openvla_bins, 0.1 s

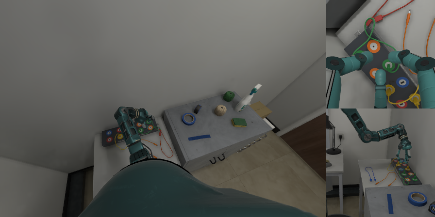R -118 107 826, 22 53 82, -75 63 -20, 29, tips 0 -23 153, 20 11 153, -19 11 152. Base. Camera 912, 0 -61 -79

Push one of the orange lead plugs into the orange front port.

130 138 129 131 131 141 50 128 128 128 128 128 128 128 128 128 128 128 128
